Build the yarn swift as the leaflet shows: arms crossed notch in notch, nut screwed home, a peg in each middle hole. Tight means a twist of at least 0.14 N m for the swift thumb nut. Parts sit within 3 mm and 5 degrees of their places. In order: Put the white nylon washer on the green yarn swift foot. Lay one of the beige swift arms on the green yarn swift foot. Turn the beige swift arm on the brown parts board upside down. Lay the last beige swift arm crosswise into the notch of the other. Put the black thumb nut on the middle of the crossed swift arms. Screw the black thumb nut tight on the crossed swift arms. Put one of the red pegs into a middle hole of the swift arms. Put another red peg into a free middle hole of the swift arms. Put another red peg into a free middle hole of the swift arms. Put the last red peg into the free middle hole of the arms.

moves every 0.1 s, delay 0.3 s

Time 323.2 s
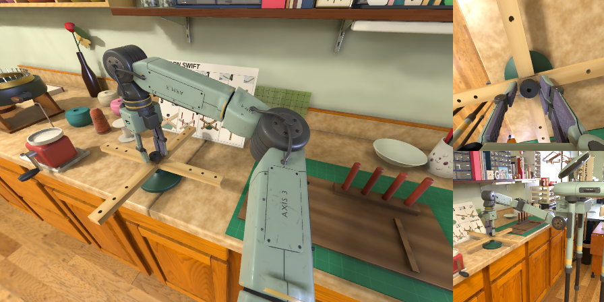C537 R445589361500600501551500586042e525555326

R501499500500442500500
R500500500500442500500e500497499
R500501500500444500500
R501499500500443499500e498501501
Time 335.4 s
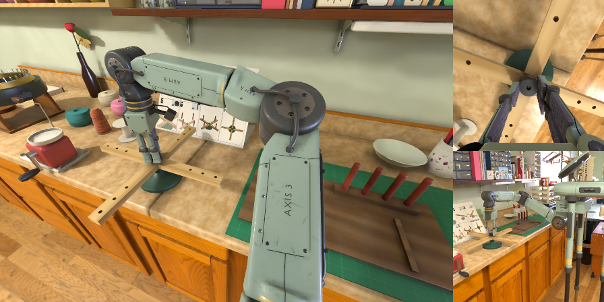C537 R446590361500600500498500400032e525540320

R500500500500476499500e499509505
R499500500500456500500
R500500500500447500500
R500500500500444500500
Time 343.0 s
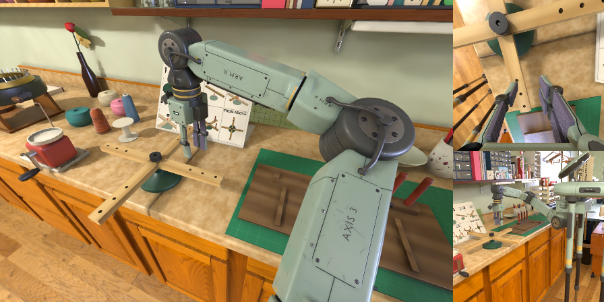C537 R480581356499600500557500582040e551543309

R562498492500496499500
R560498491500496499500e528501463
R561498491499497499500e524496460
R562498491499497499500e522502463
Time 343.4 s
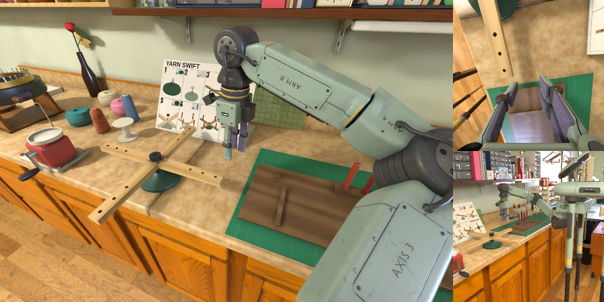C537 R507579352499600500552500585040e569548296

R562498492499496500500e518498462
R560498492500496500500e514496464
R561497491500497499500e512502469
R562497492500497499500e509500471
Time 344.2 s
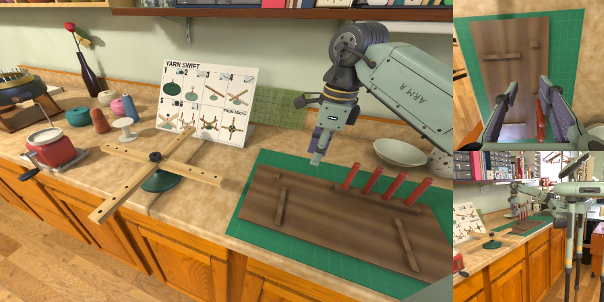C537 R561578343499600500543501590040e586549265

R529501496500499499500
R514502498
R505501500
hold
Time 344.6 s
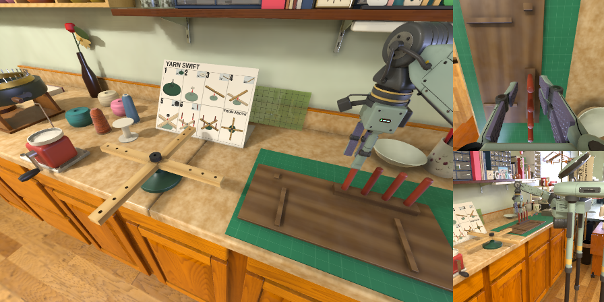C537 R583577340500600500539500592040e588550257

hold
R499500500500499500500
hold
hold
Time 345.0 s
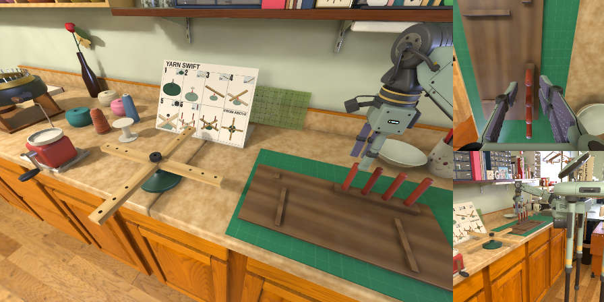C537 R585578340500600500539500592040e588551256

R499505501
R498512501
R498522501e501500493
R499529501e501499490
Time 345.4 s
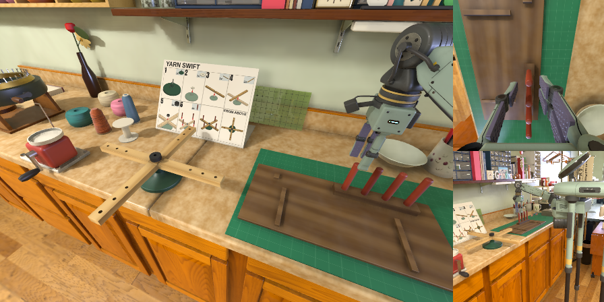C537 R585578340500600500538500593040e588551257

R499532500
R500532500
R500526500
R500517500
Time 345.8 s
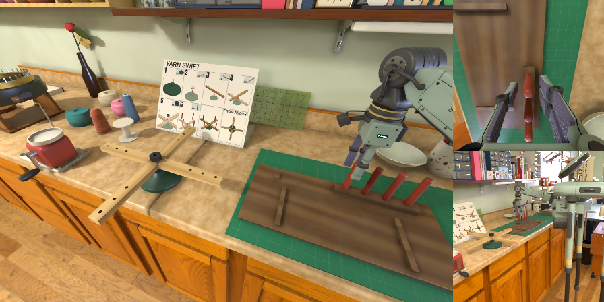C537 R584588340500600499538500593040e589552254

R500510500
R500505500
R500502500
hold
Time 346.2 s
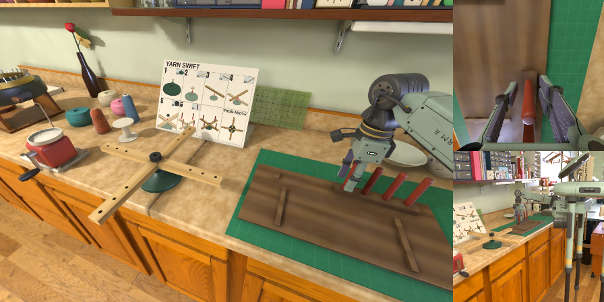C537 R584598340500600499538500593040e591557253

hold
R500500500500500500469
hold
hold
hold
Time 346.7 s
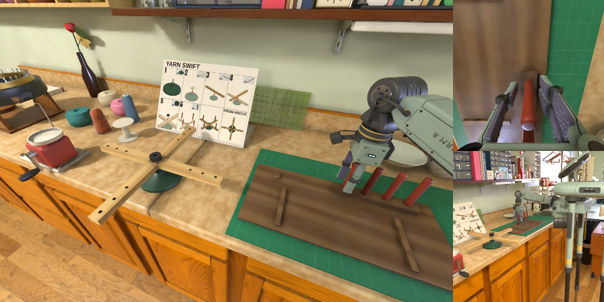C537 R584599340500600500538500593040e591557252

hold
hold
hold
hold
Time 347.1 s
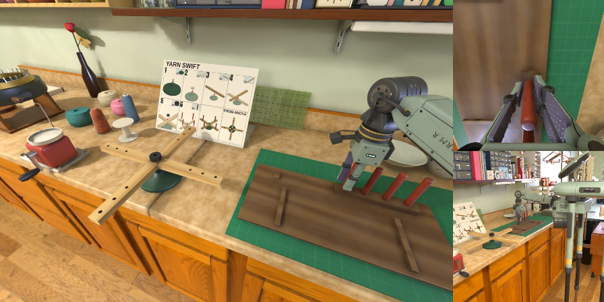C537 R584599340500600500538500593016e591557252

R500500500500500500494
hold
hold
hold
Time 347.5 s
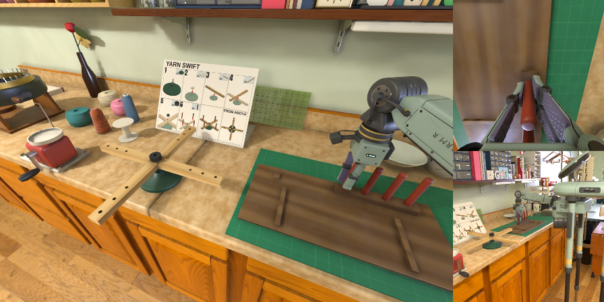C537 R584599340500600500538500593014e591557252

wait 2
R500493500
R500484500
R497472501
R493465501
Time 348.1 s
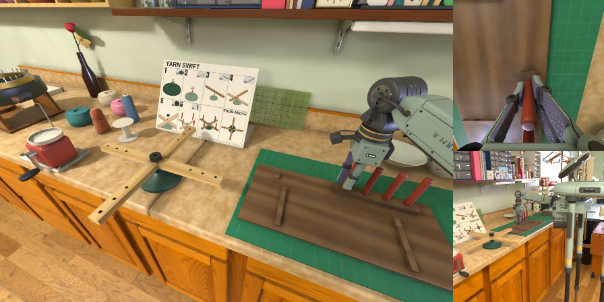C537 R584599340500600500538500593013e591557252

R481468504
R467476507
R453485510500500500500
R443491511
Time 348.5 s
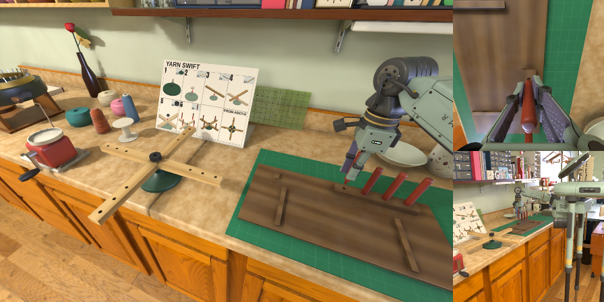C537 R583588341500600500538500593013e589552254

R439493512
R439493512
R440494512
R438495512
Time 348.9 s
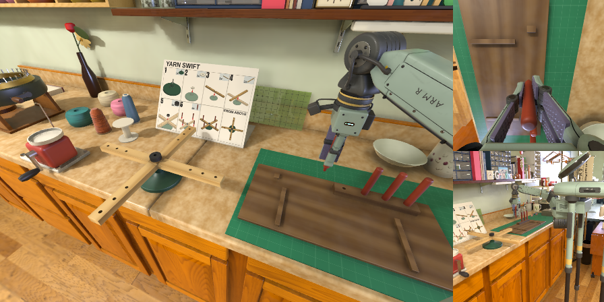C537 R567581344500600500538500592013e585546261

R439496512e482499537
R439497512e480501539
R439499513e475496537
R438500513e473503542
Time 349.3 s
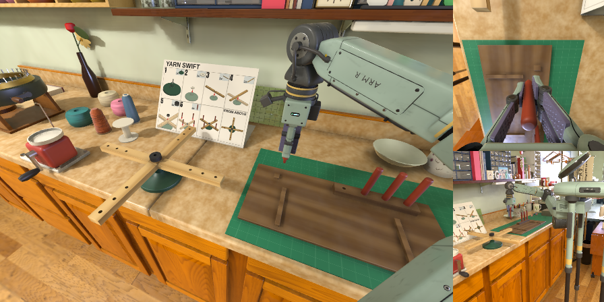C537 R540578349501600500538500592013e578540274

R437500512e470505542
R438500512e465499537
R439500512e461495533
R440500512e459505536
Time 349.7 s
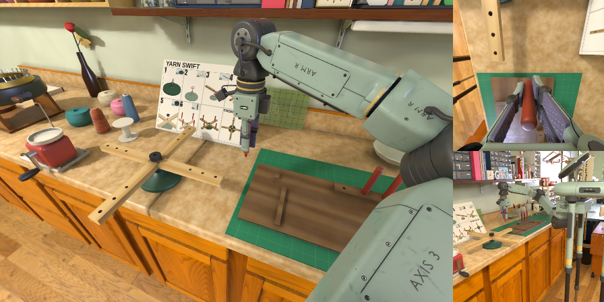C537 R510577356500600499538500592013e568540292

R438500513e455508535
R439501513e452503529
R439500512
R439500512
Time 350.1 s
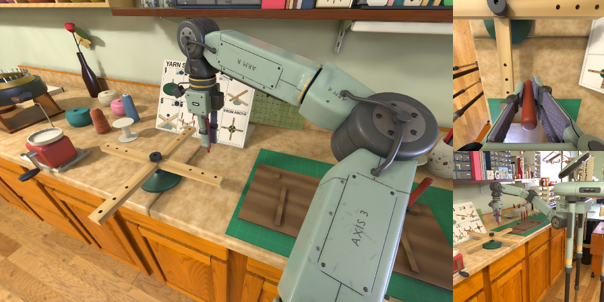C537 R483577361500600499538500592013e551541308

R439500513
R439500513
R439500512
R440500513
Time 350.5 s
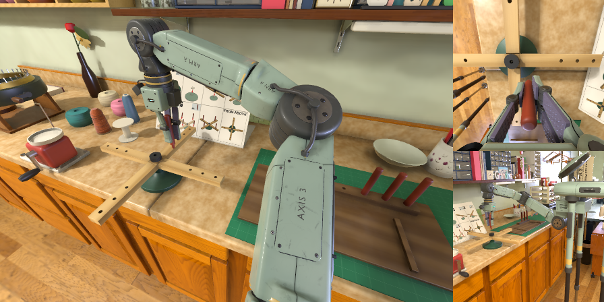C537 R459577366500600499538501592013e527542320

R443501513
R446501512
R458501510
R470502507
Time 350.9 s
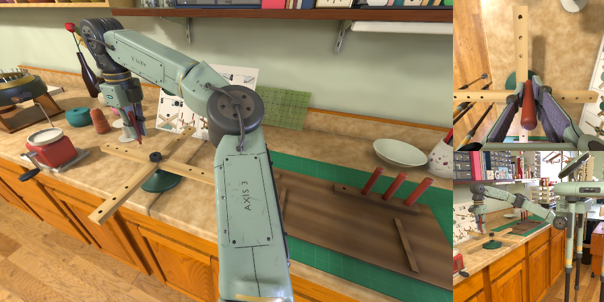C537 R429577372500600499538501592013e499544324

R485501505
R496500503
hold
hold
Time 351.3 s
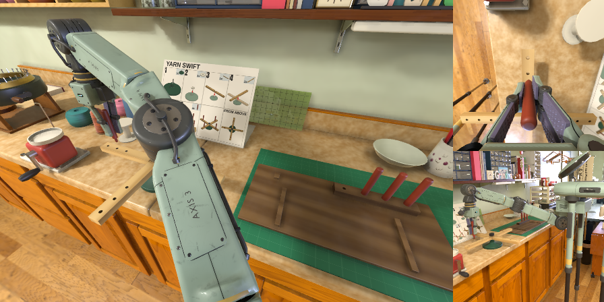C537 R410578376500600499538501592013e472548319

hold
hold
hold
R500501499
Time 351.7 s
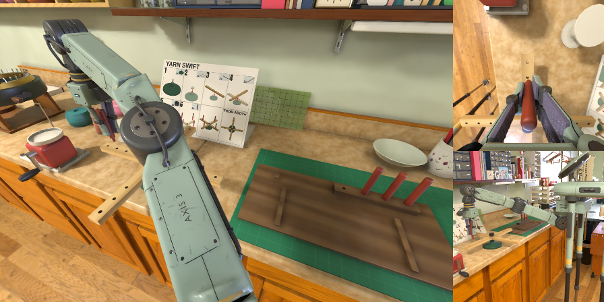C537 R409578377500600500538500592013e469548318

R500503498
R500504498
R500505499
R500505499
R500506500
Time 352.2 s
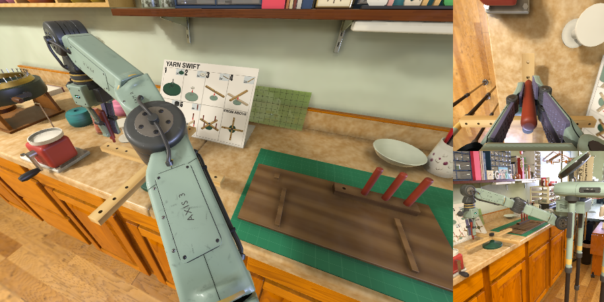C537 R409579376500600500538500592013e471548318

R500506500
R500506500
R500505500
R500505500
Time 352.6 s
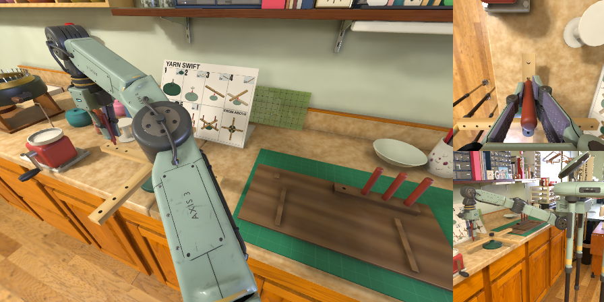C537 R409581376500600500538500592013e473549320

R500506500
R500506500
R500505500
R500505500
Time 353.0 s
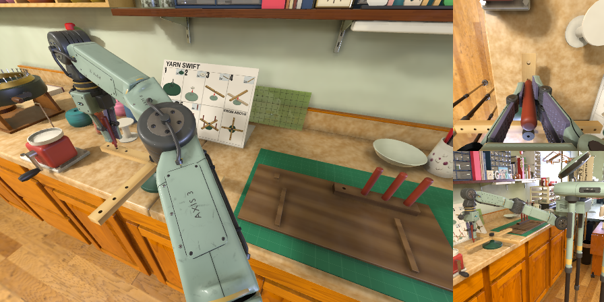C537 R409583376500600500538500592013e475549321

R500505500
R500505500
R500505500
R500506500
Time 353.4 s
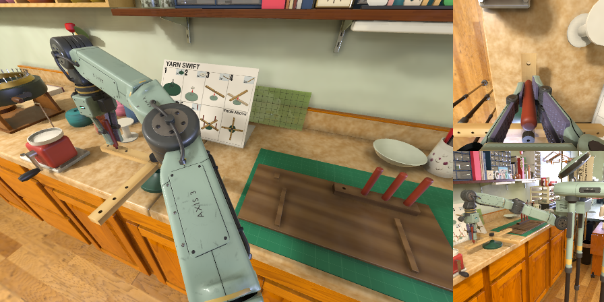C537 R409586376500600500538500592013e476550322

R500505500
hold
hold
hold
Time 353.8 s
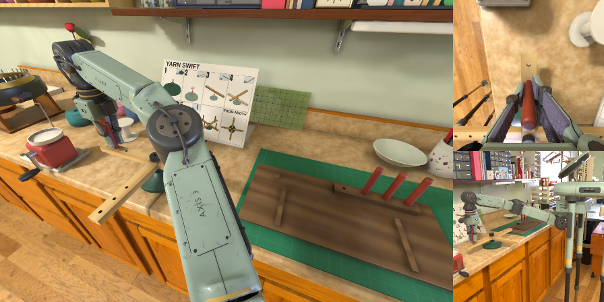C537 R409588376500600500538500592013e477551322

R500500500500500500526
hold
hold
hold
hold
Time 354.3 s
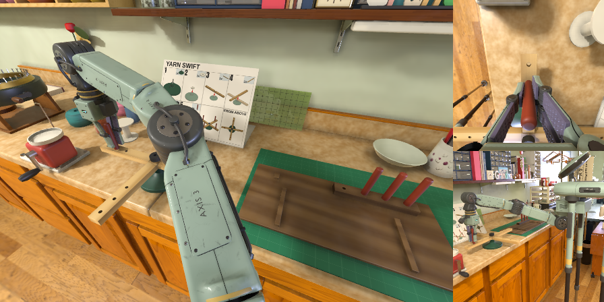C537 R409588376500600500538500592015e477551323

hold
hold
hold
R501497500
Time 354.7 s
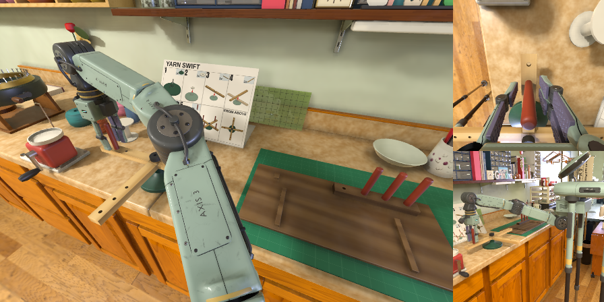C537 R409588376500600500538500592040e477551323

R502491500
R508485497
R519481492
R535482488
R549489484500500500500
